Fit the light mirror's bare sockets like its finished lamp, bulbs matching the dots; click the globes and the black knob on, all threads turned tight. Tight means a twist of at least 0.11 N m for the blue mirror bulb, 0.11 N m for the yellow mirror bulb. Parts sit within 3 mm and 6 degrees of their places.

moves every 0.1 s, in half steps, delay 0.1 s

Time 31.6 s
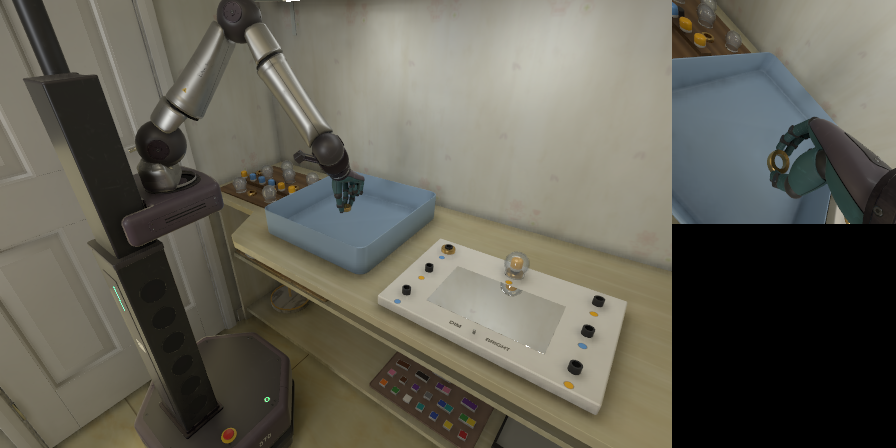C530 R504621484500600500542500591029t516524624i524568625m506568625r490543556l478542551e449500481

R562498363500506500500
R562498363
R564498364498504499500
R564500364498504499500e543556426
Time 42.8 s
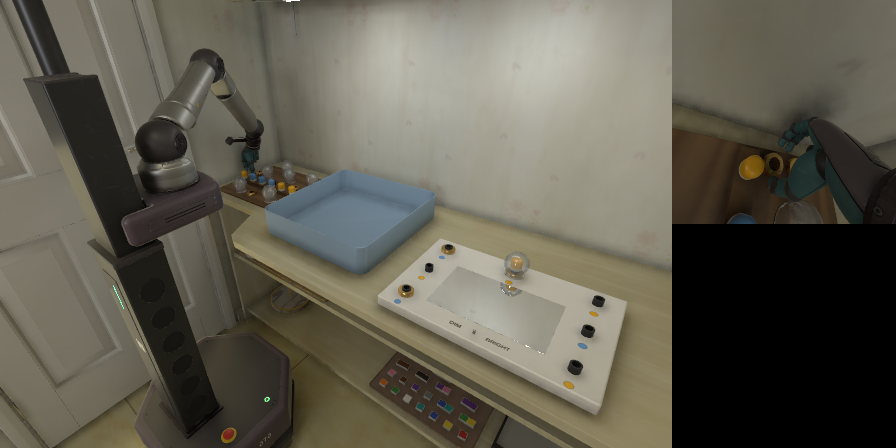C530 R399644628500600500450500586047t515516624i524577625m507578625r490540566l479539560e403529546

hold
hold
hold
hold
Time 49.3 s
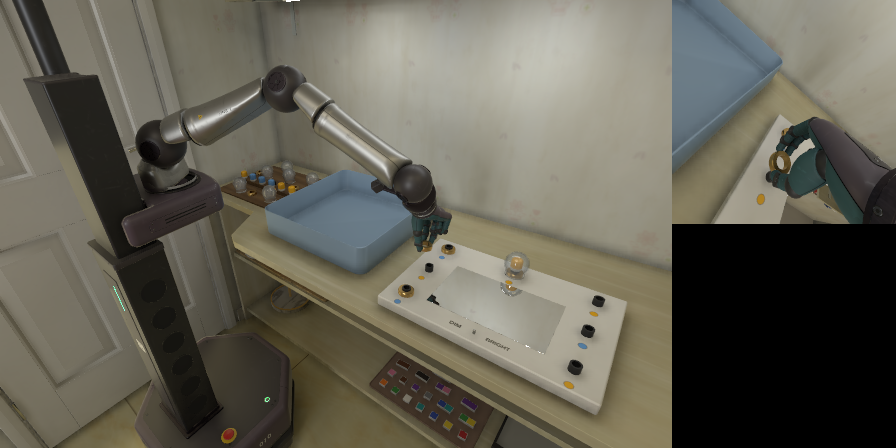C530 R553629439499600500562500578028t515525624i524567625m506569625r490543556l478542551e473536457

R508534490
hold
hold
hold
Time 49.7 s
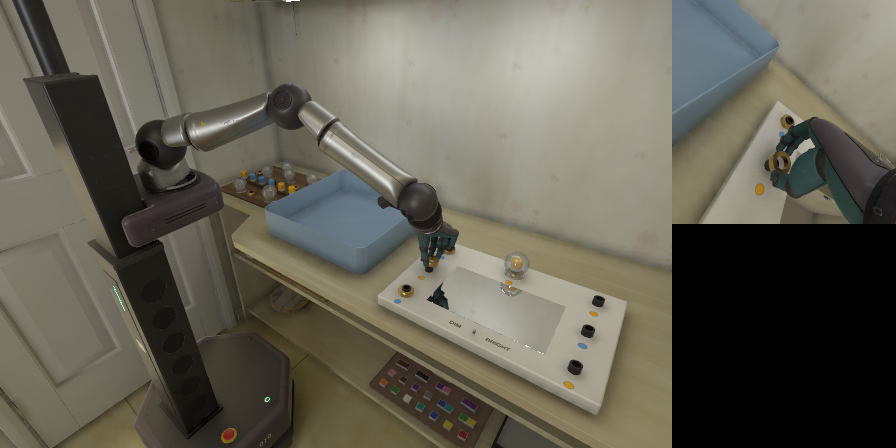C530 R556636436500600500565500576028t515525624i524567625m506569625r490543556l478542551e475543454

hold
Rt499515496
hold
R496498500
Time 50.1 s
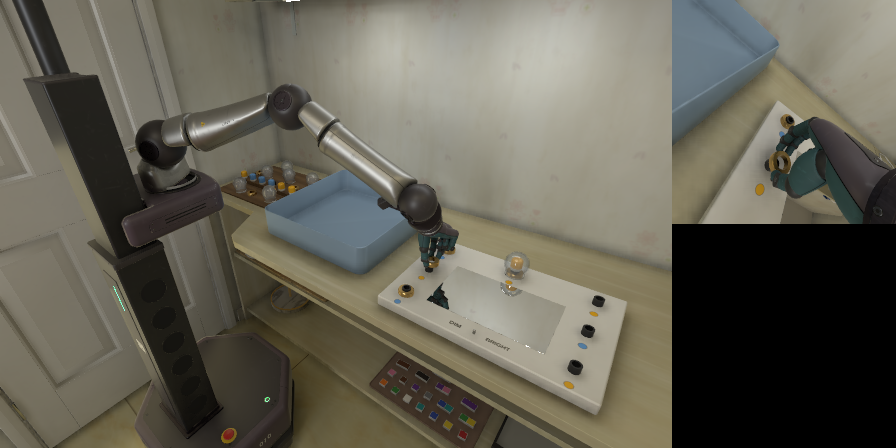C530 R556637436500600500565500576028t514525624i524566625m506569625r490543556l478542551e475543454

R495498502
hold
R496498503
hold
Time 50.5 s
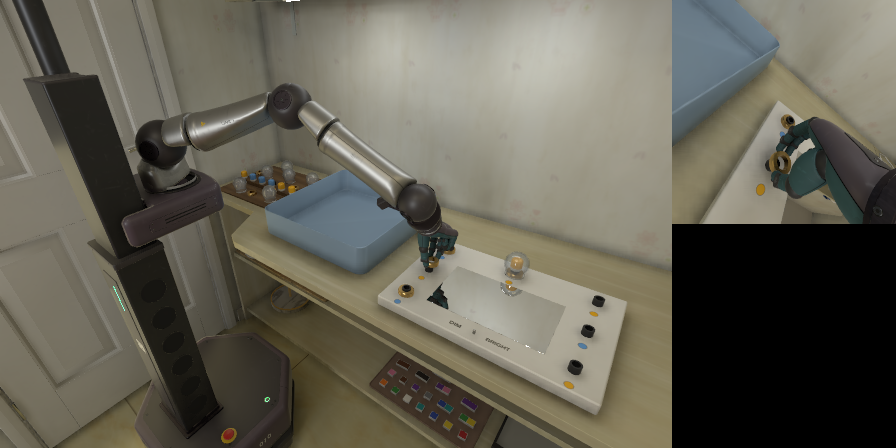C530 R555637436500600500565500576028t514525624i524566625m506569625r490543556l478542551e475543455

hold
R495500502t502516496i499494499m500490497
R491502504
R491506504
R494510503
R497512501
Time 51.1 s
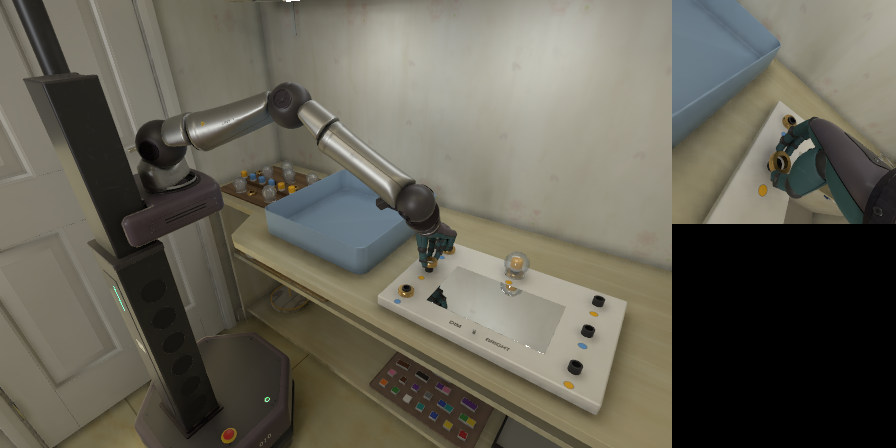C530 R555637437500600500565500576028t515525624i524566625m506569625r490543556l478542551e475542455

R497512501
R498508499
hold
hold
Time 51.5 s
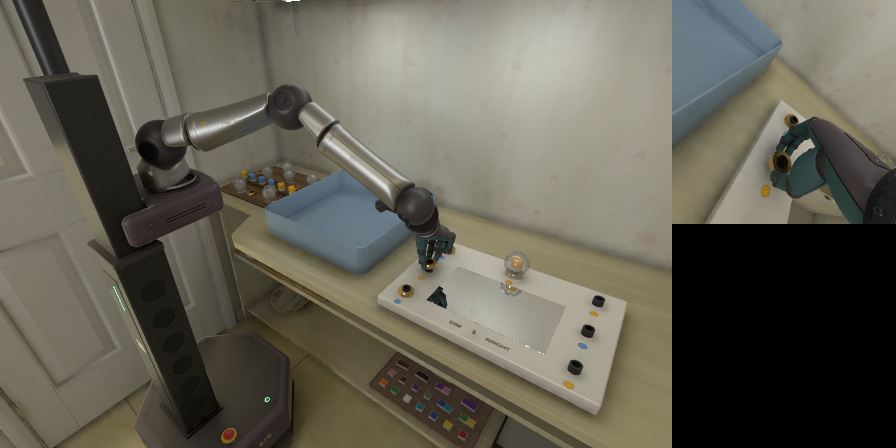C530 R554639437500600500565500576028t515525624i524567625m506569625r490543556l478542551e475544455

hold
R496502498
R496500498
R494500499
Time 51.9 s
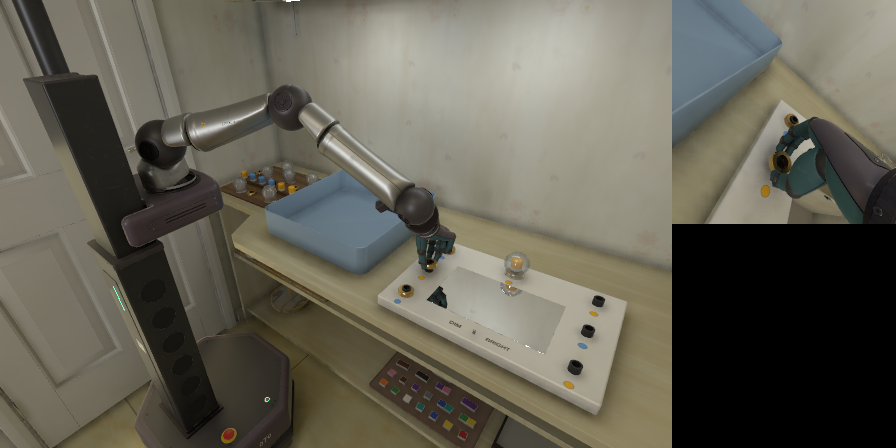C530 R555639437500600500565500576028t515525624i524567625m506569625r490543556l478542551e475544455

R492502498
R493502496
R496502495
R499498497
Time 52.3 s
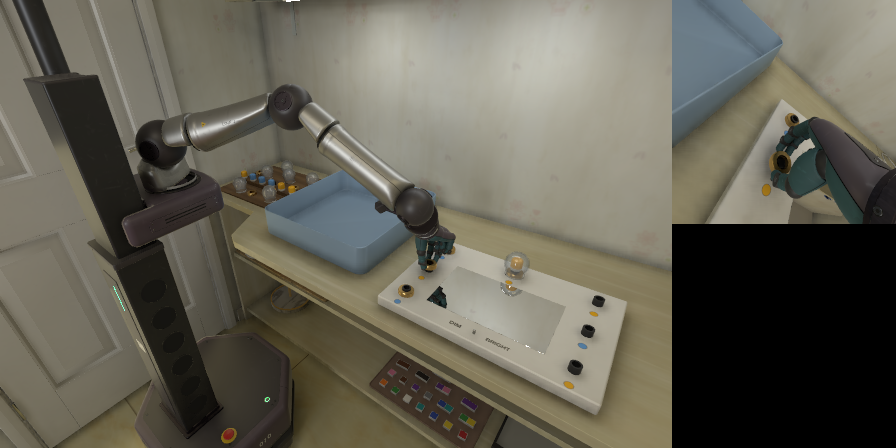C530 R554639437500600500565500576028t515525624i524567625m506569625r490543556l478542551e475543455

R501498498
R502498501
R503498504
R500498504
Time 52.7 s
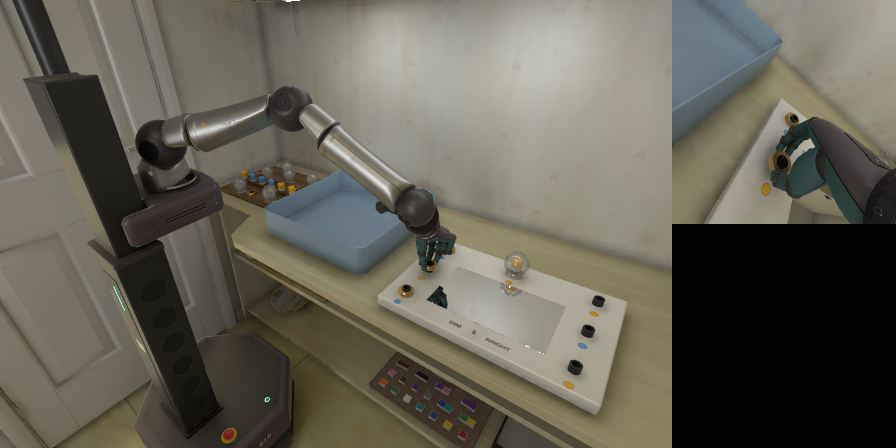C530 R555640437500600500565500576028t515525624i524567625m506569625r490543556l478542551e475544455

R497498505
R494496503
R492496502e498492495
R493498501
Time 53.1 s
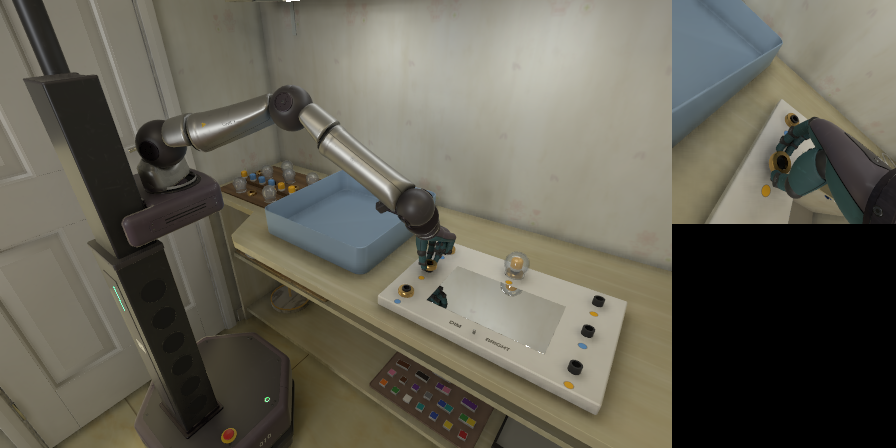C530 R554640437500600500565500576028t515525624i524566625m506569625r490543556l478542551e475543455

R494498499
R496500498
R498502499
hold
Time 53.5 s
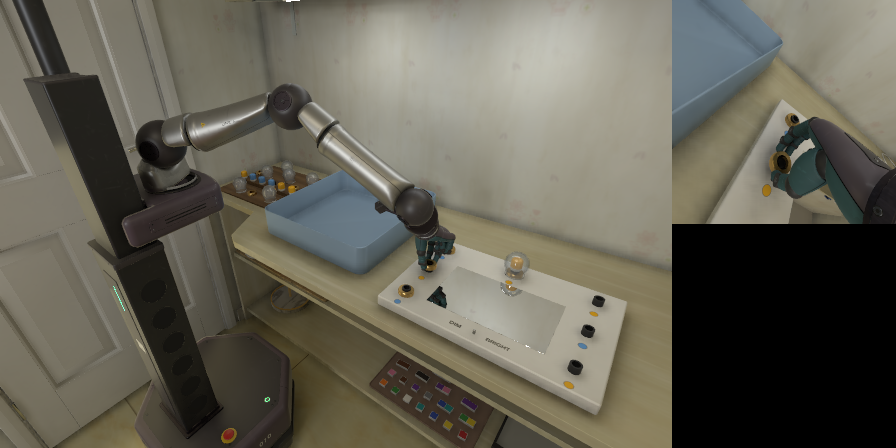C530 R554640437500600500565500576028t514525624i524566625m505569625r490543556l478542551e475543454

hold
R498500499
hold
hold
hold
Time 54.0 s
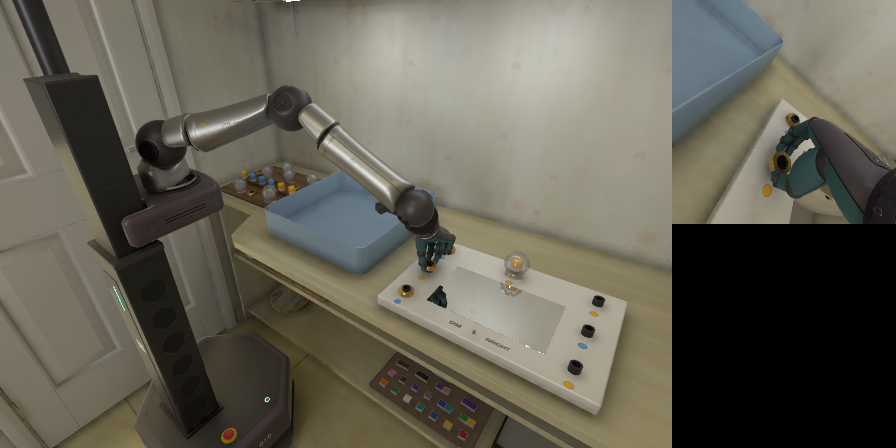C530 R554640437500600500565500576028t515525624i524566625m505569625r490543556l478542551e475544454

R497508501
R497516501
hold
R497508501
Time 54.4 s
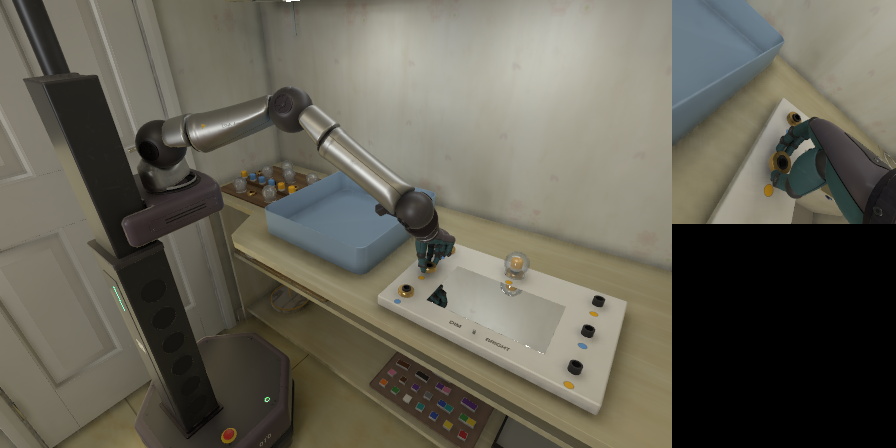C530 R554642437500600500565500576028t515525624i524566625m505569625r490543556l478542551e475545454

hold
hold
hold
Rt500511498i499495499m500492497
Rt500504499i500498499m500497499
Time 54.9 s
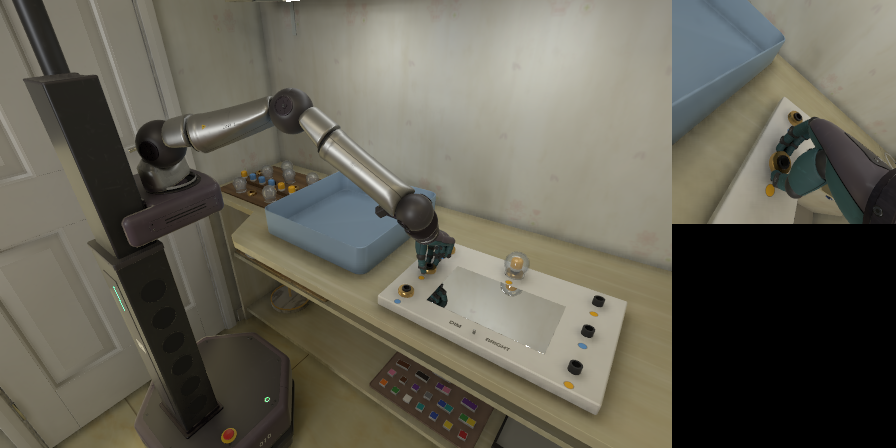C530 R554642437500600500565500576028t515525624i524566625m505569625r490543556l478542551e475545454

R497498501t500499500i500501500m500501500
R497492501t500497500i500504500m500504500
R497472501t500496500i500506500m500505500
R495446504t501492500i500510500m500508500r500498504l500498504
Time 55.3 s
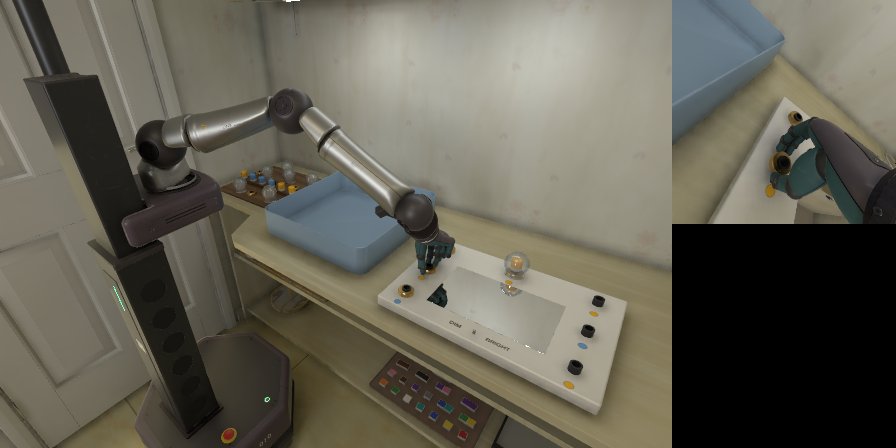C530 R554642437500600500565500576032t514522624i524568625m505571625r490543556l478542551e475545454

R481416522500496500500t501495500m501505500l500499503
R466398545500494500500i500504500r500498507l501498506
R443404574500492500500r500500504l501499503
R427422595502490501500r500500504l500500503
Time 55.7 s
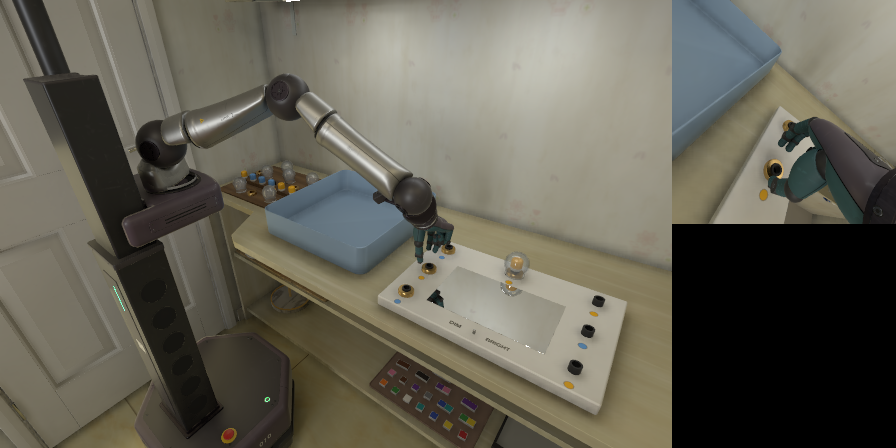C530 R552632440500600500564500577046t515516624i524577625m506577625r490541560l478540555e473536458

R414446610502490501500l500500502e451396569
R408466616501490503500r500500502l500499502e447406567
R406480621499490502500l500500501
R404490625499490502500r500499501l501500501
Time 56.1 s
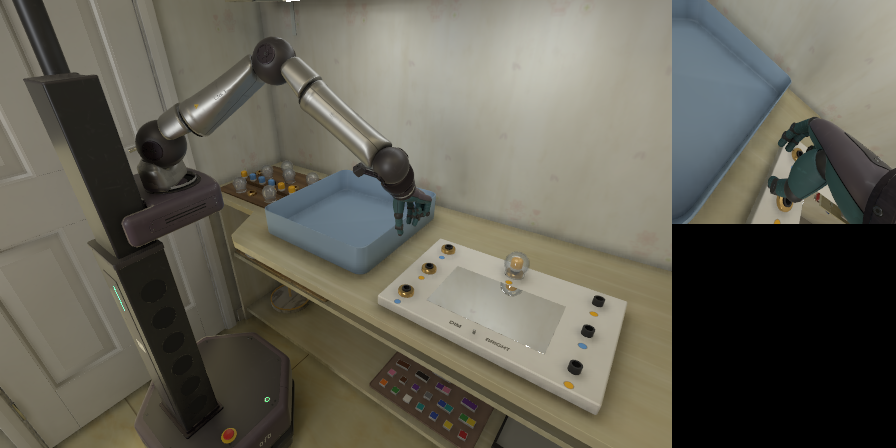C530 R541622456500600500560499580046t515516624i524577625m506577625r490541564l478539558e466519469

R404496625500490500500
R404498625500490500500r500499501
R404498625500488500500
R404498625500488500500
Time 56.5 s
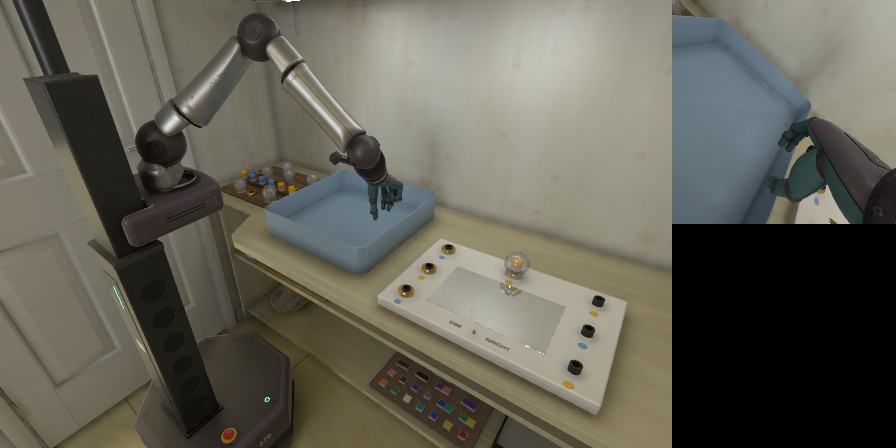C530 R526621476500600500556500583046t515516624i524577625m506577625r490540566l479539559e457508479

R405498623502490501500e442454539
R405498623502490501500e442458534
R403498622500490500500e443462533
R405498623500490500500
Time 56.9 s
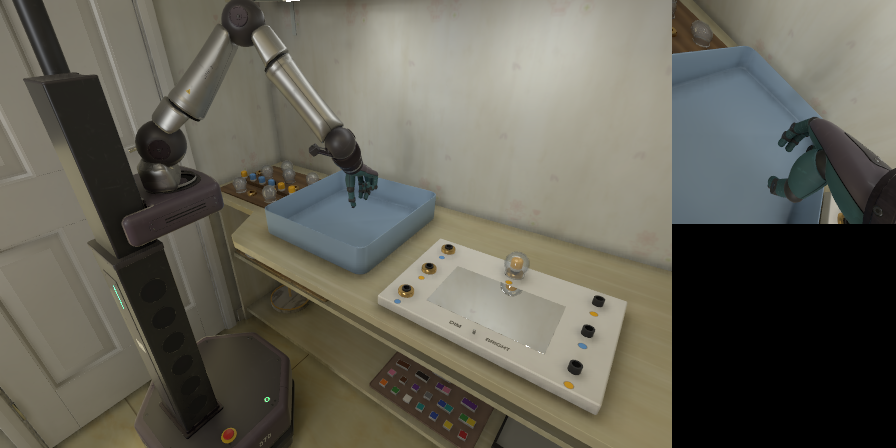C530 R509621499500600500550500586046t515516624i524577625m506577625r491540566l479539559e446499488

R405498623500490500500
R405498623499490502500
R405498623499490502500
R405498623500490500500
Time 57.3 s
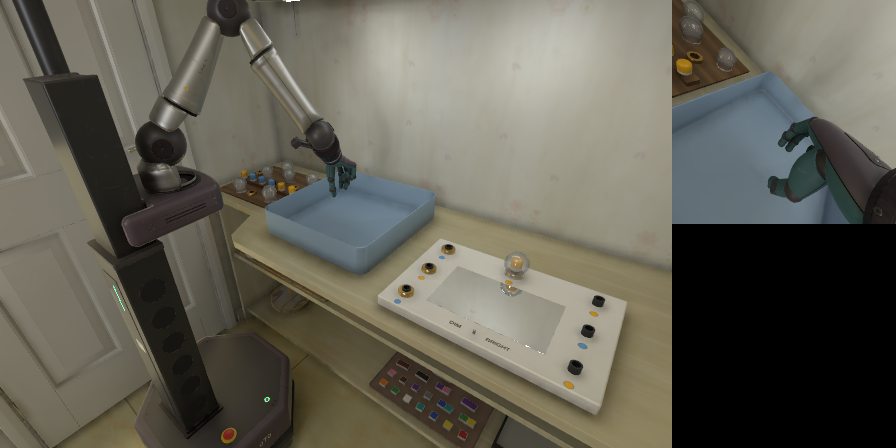C530 R495620519500600500546500589046t515516624i524577625m506577625r491540566l479539559e437494493

R405498623500490500500
R403498622502490501500
R405498623502490501500
R406498621502490501500
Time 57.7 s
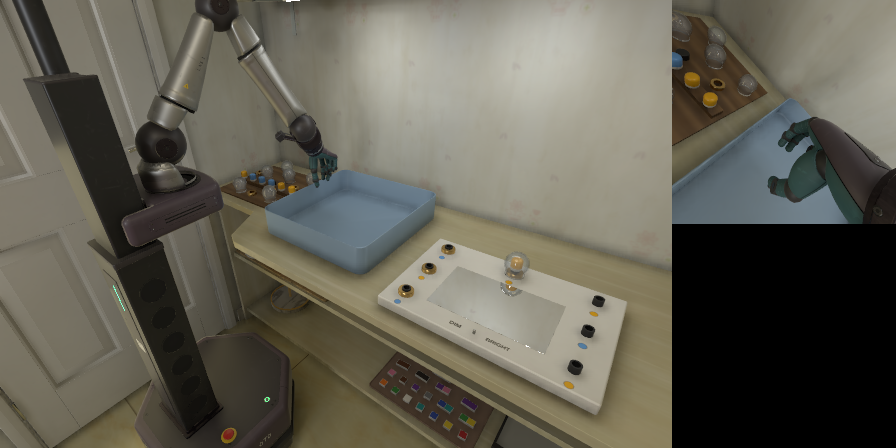C530 R482620536500600500541500591046t515516624i524577625m506577625r491540566l479539559e431492498

R406498621500490500500
R405498623500490500500
R405498623500490500500
R405498623500490500500
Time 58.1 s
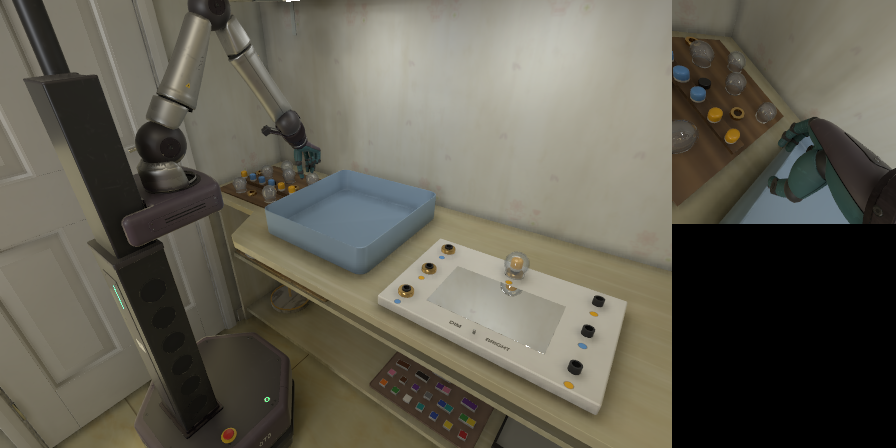C530 R465620559500600500535500594046t515516624i524577625m506577625r491540566l479539559e424492505

R406498621500490500500
R407498622503490499500
R406498621503490499500
R406498621502490501500
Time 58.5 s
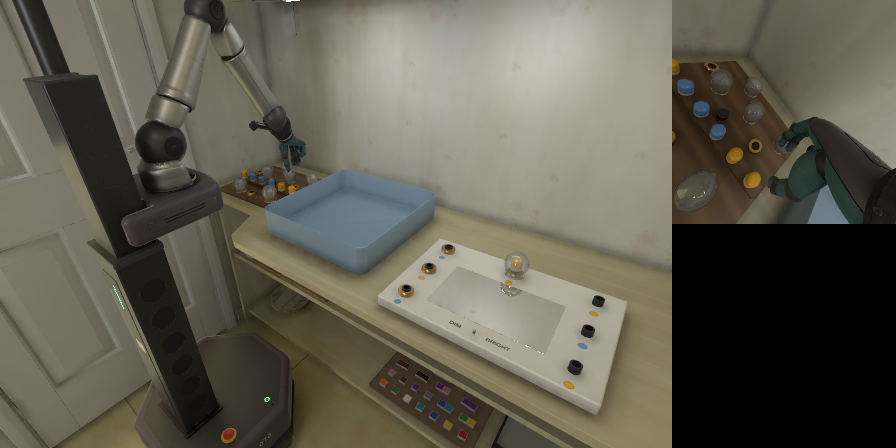C530 R452620576500600500531500595046t515516624i524577625m506577625r491540566l479539559e420494511

R406496621500490500500
R407498622500490500500
R407496622502490501500e522544542
R407496622502490501500e525552546
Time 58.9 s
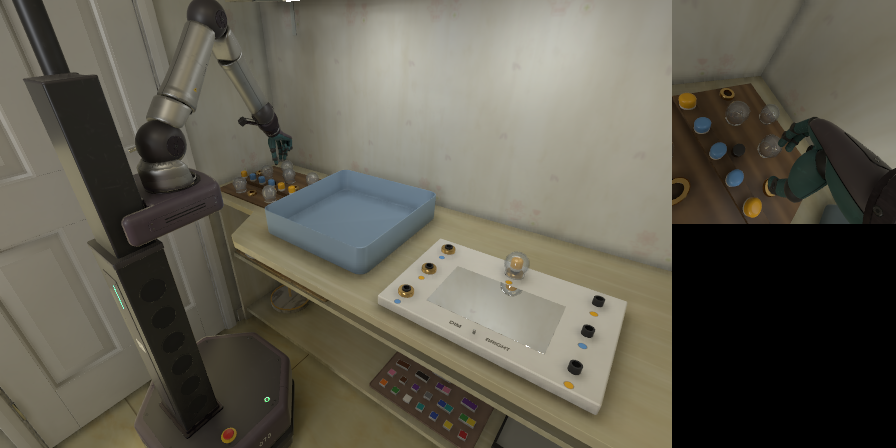C530 R437620596500600500526500597046t515516624i524577625m506577625r491540566l479539559e419498517

R407500622502490501500e518560554
R408504621502490501500e509568562
R409518619500490500500e497578571
R411534615501490498500e487588577
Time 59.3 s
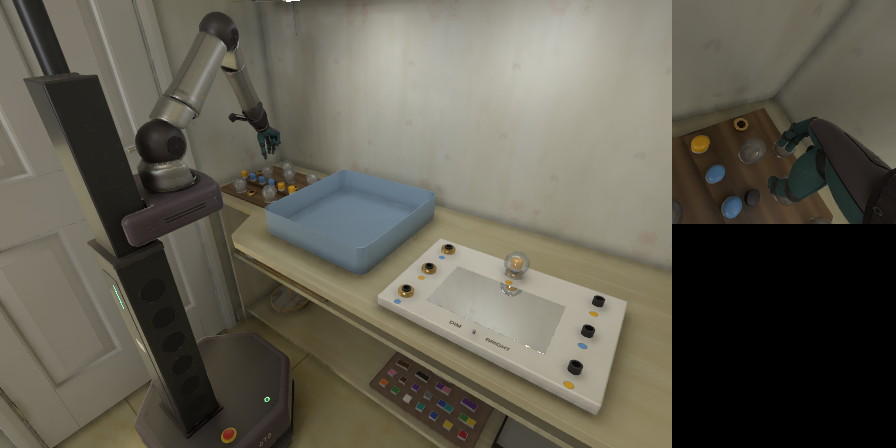C530 R422621616500600500520500598046t515516624i524577625m506577625r491540566l479539559e423507525

R422560601503490499500e479598580
R436582583503490499500e475602575
R457588554
R476578530
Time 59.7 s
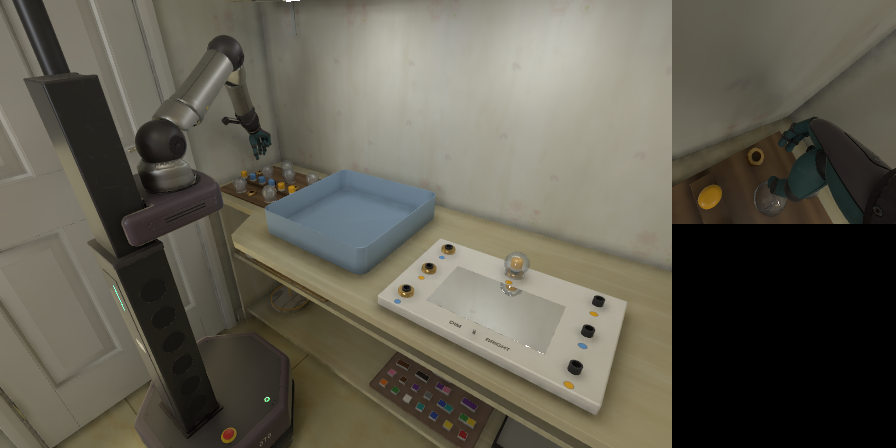C530 R410629634500600500515500599046t515516624i524577625m506577625r491540566l479539559e421522538

R489552512502498501500
hold
hold
hold
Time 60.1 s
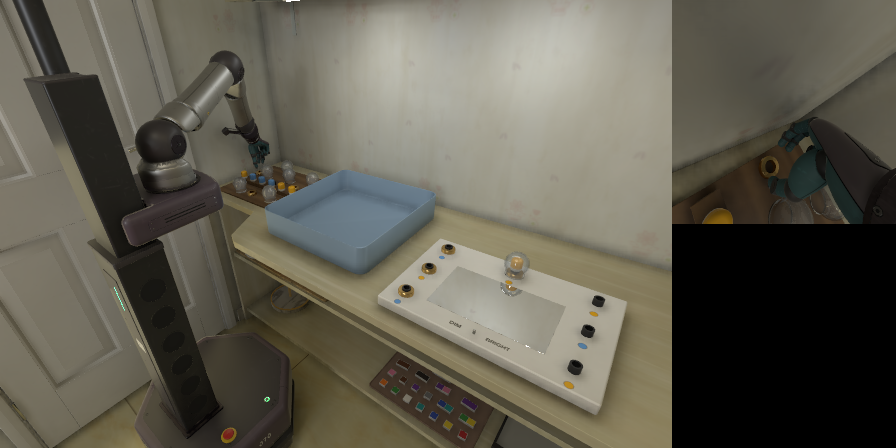C530 R406639638500600500513500599046t515516624i524577625m506577625r491540566l479539559e418530543

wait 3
R502498496
R503498495
hold
R503498495
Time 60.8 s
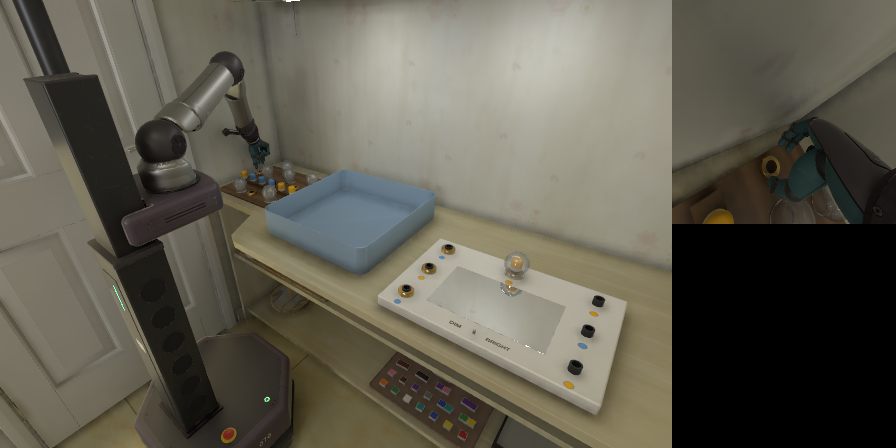C530 R407640638500600500513500599046t515516624i524577625m506577625r491540566l479539559e418530543

hold
hold
hold
R500520496
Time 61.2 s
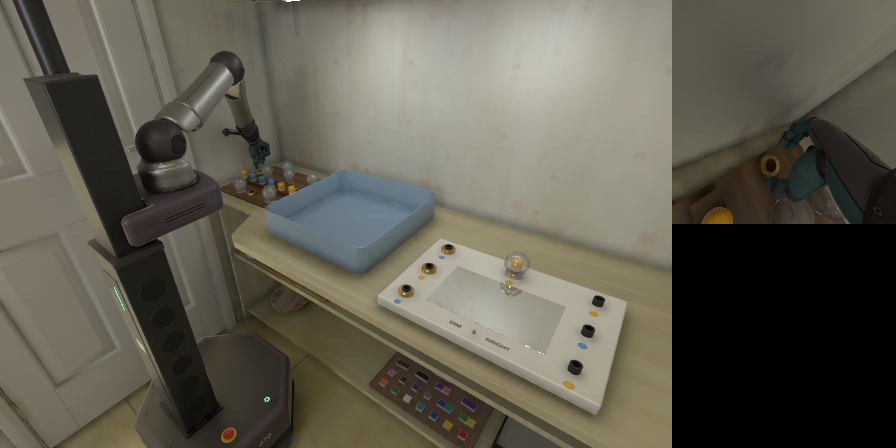C530 R407640637500600500513500599046t515516624i524577625m506577625r491540566l479539559e418530543

R500538496
R499548497
R498542499501498498500
R499528497
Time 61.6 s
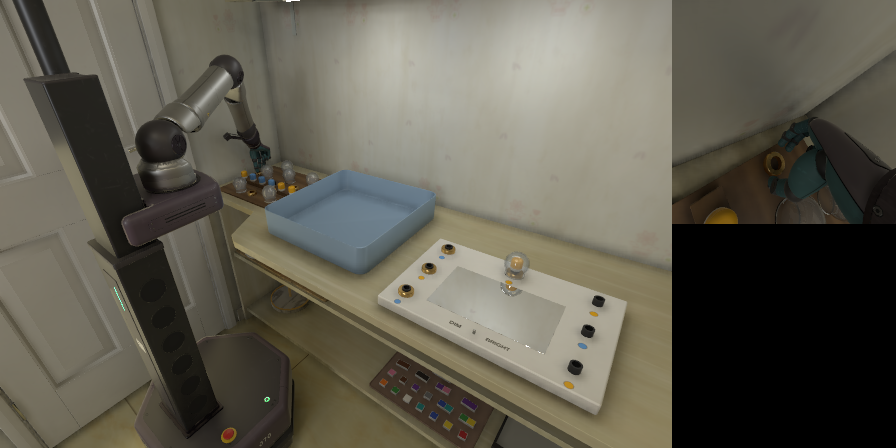C530 R407646637500600500512500599046t515516624i524577625m506577625r491540566l479539559e416534545

hold
hold
hold
hold
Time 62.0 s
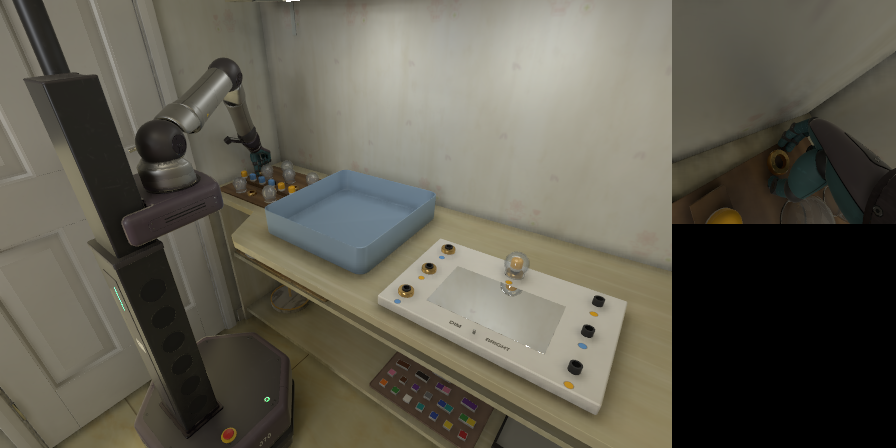C530 R407648637500600500512500599046t515516624i524577625m506577625r491540566l479539559e415535546

Rt500505500i500495500m500495500
hold
Rt500505500i500495500m500495500
Rt500504500i500495500m500495500
Rt500504500i500495500m500495500
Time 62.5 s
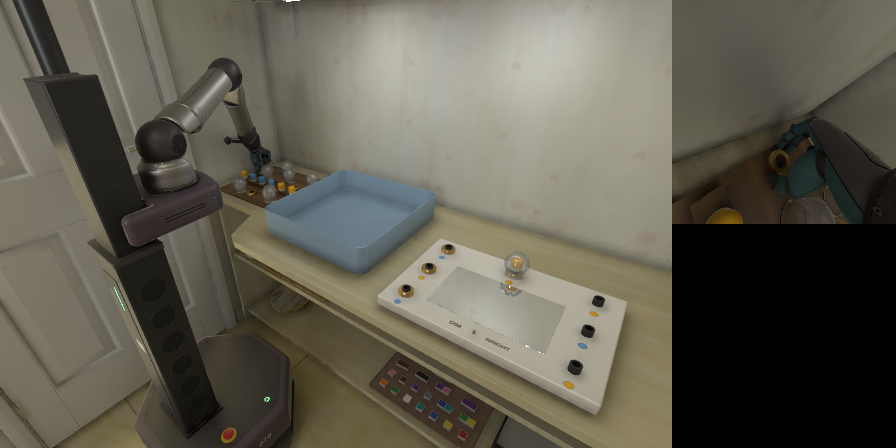C530 R407648637500600500512500599034t515522624i524571625m506571625r491540566l479539559e415535546

Rt500504500i500495500m500495500
Rt499500500i500499500m500499500
Rt500507499i499498500m500497499r500500499
Rt501514497i499495499m500494498r500500497l500500498
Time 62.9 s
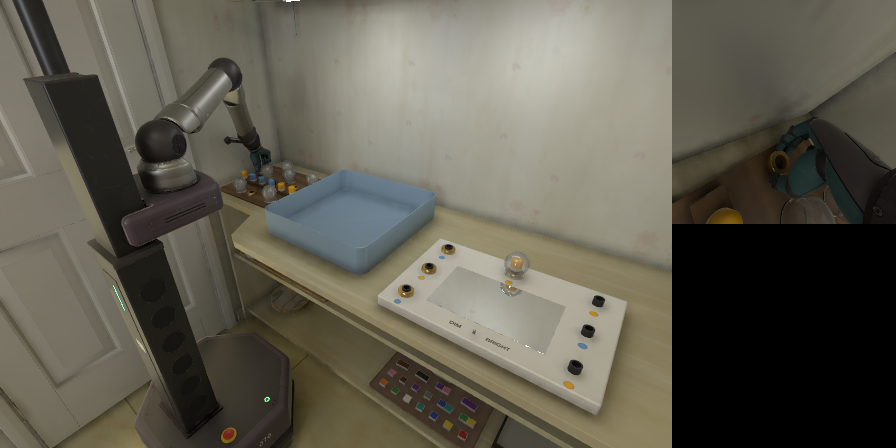C530 R407648637500600500512500599032t515522625i524568626m506569626r491540566l479539559e415535546

Rt502518496i499492498m500492497
Rr500500497l500500497
R501496498t501517496i499490498m499490497r500500497
R501492498i499491498l501501498
R501478498r500500497l501501498
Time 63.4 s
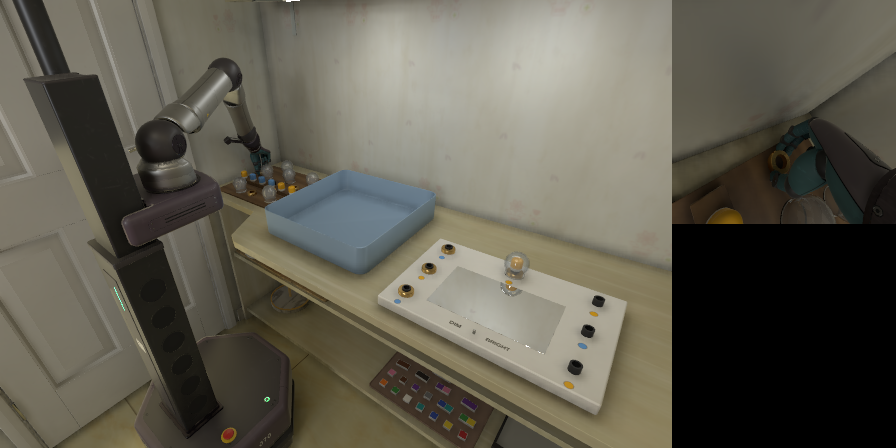C530 R407648637500600500512500599029t515524624i524567625m506568625r491540562l479539556e415535546

R500458496500502500500
R504426493500506500500t501518496r499500497l500500498
R508394490500512500500
R516372479500516500500r500501498l500500498e517418452
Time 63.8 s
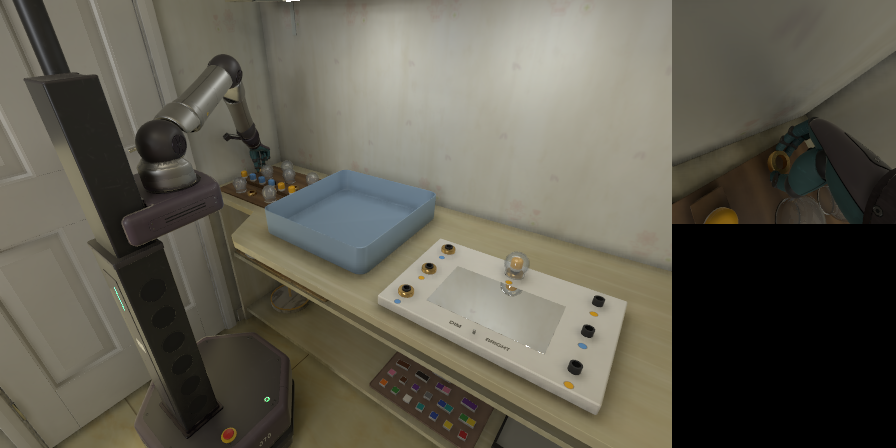C530 R407643637500600500513500599029t515524624i524567626m506568626r491540559l479540554e416531544

R525360468500518500500e519408440
R540364452500520500500
R555374437500520500500r499501499l500501499
R572398419499520502500
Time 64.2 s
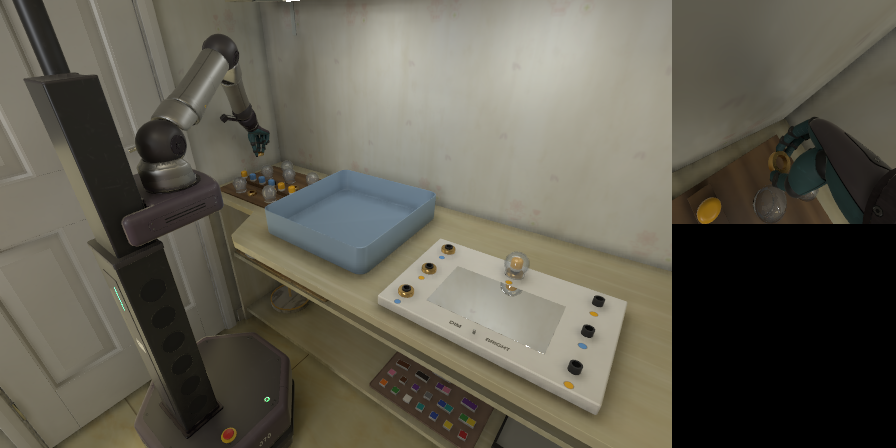C530 R412620632500600501524499597028t515524625i524566625m506568626r491541557l479540552e418513532

R584422405499520502500
R597448394500520500500r500502499
R600470389500520500500
R604486386498520499500e514450430
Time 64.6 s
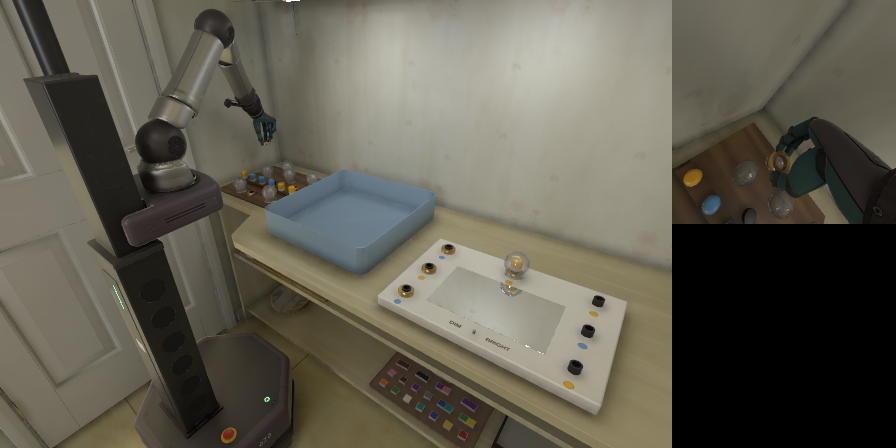C530 R423608620500600501533499594028t515524625i524566625m506568626r490542556l478541551e420502522

R605494384498522499500e513458434
R606498383500522500500e512462436
R606498383500522500500e511466440
R604498382499520502500e511470442
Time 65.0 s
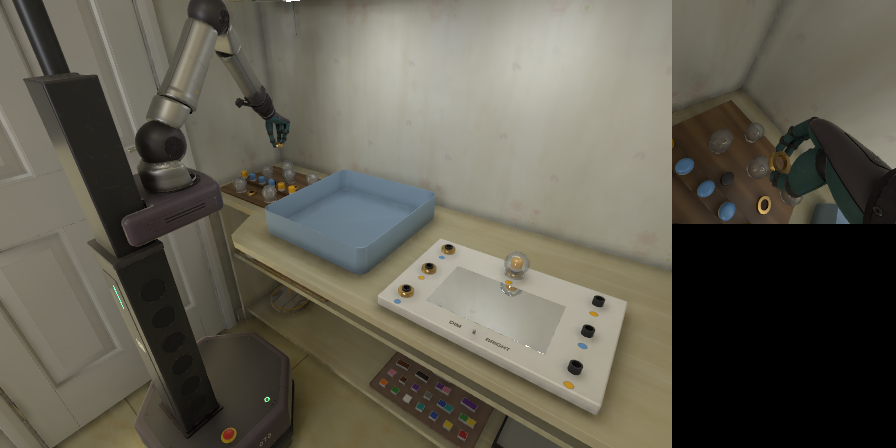C530 R440606602500600501544499590028t515524625i524566625m506568626r490543556l478541551e422495511

R606498383499520502500e513476443
R606500383500520500500e518480443
R605500384500520500500e523484442
R605500384498520499500e528488440
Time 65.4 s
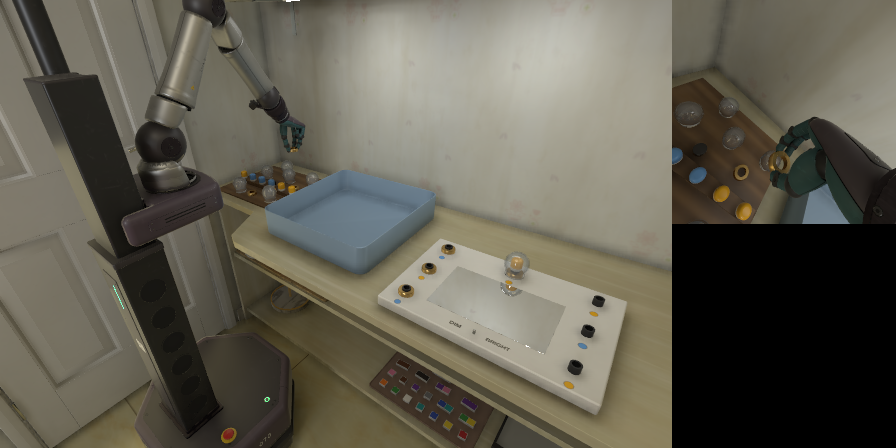C530 R457606584500600501554500584028t515524625i524566625m506568626r490543556l478541551e423490502

R605498384498522499500e535492437
R603498383498522499500e539496433
R606500383500520500500e542500427
R603500383500520500500e547504423
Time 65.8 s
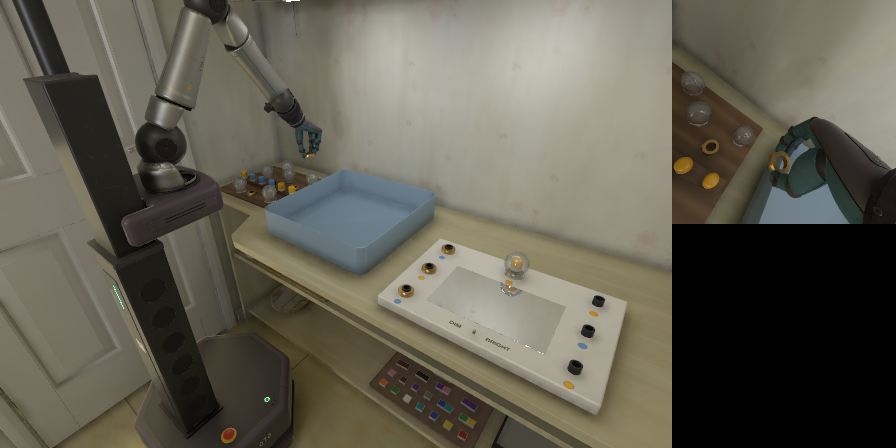C530 R474606566500600500563500578028t515524625i524566625m506568626r490543556l478541551e428489492

R605500384500520500500
R605498384500522500500
R605498384500522500500
R605498384500520500500
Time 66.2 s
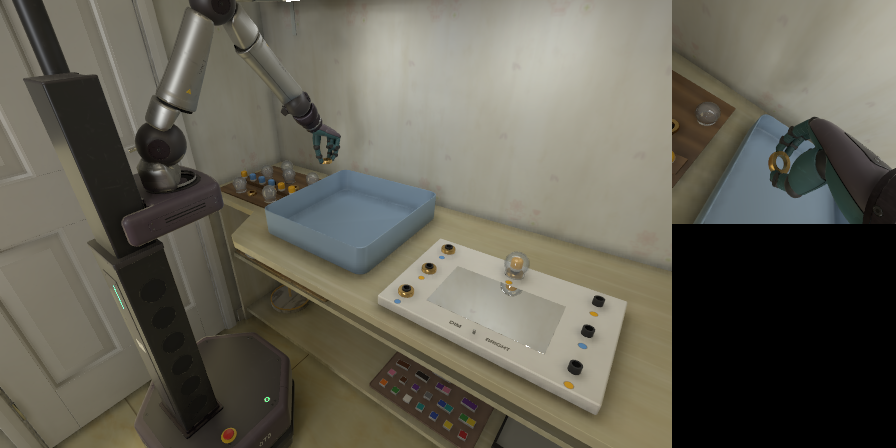C530 R490607547500600500571500570028t515524625i524566625m506568626r490543556l478541551e436490479

R605498384500520500500
R605498384500520500500
R603498383500522500500
R603498383501522498500e533542406
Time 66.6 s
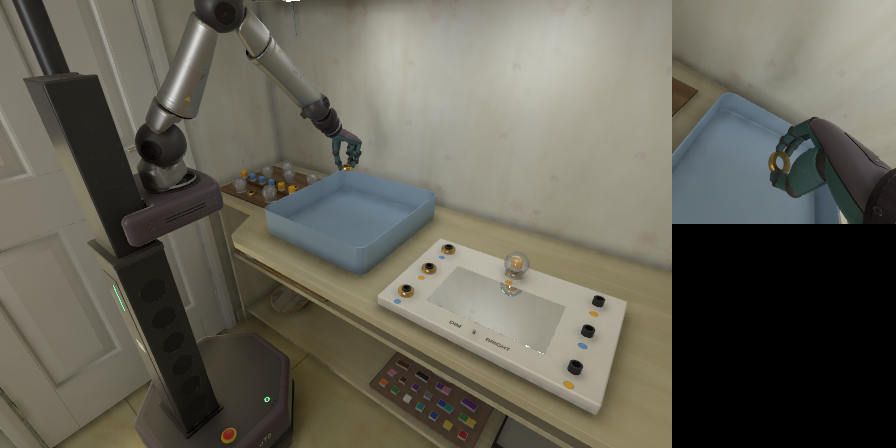C530 R509607527500600500580500560028t515524625i524566625m506568626r490543556l478541551e445495460

R603498383501522498500e532546408
R604498382501520498500e529550413
R605498384500520500500e527550421
R605498384500520500500e527552430
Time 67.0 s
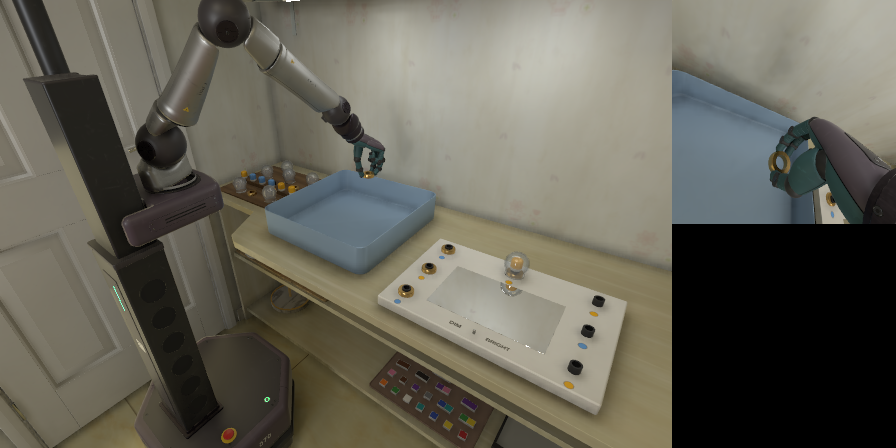C530 R524607511500600500586500552028t515524625i524566625m506568626r490543556l478541551e449500449

R602498385500520500500e526556437
R602498385501520498500e526558441
R602500385501522498500e526560448
R602498385501522498500e529562456
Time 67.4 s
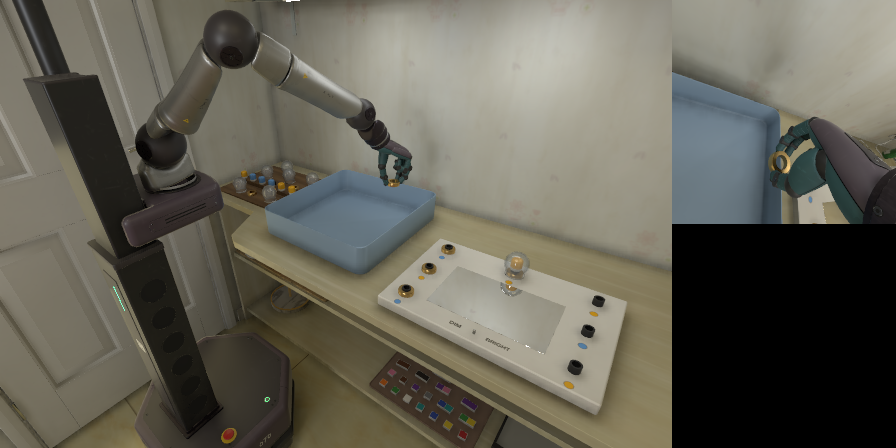C530 R541607493500600500591500542028t515524625i524566625m506568626r490543556l478541551e453509438

R602500385498522499500e531566465
R602500385498522499500
R601502387498520499500
R599506388500520500500
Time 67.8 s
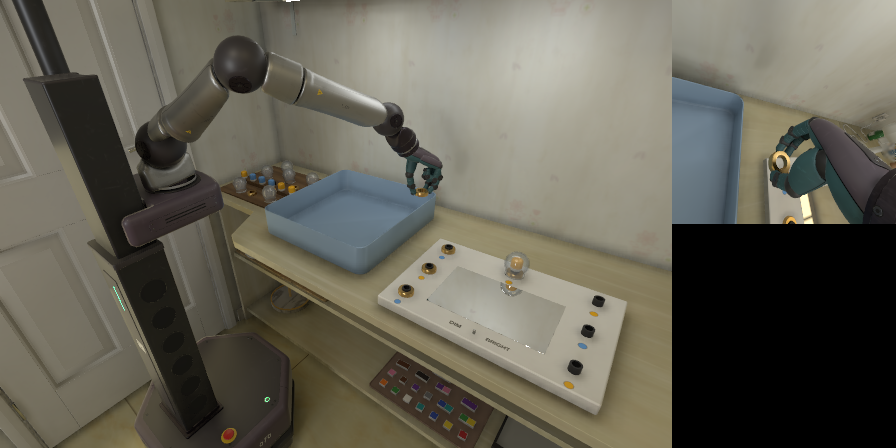C530 R558607474500600500595500531028t515524625i524566625m506568626r490543556l478541551e458520431

R592510395501518498500
R570520418501514498500
R547526444499510497500
R526520469
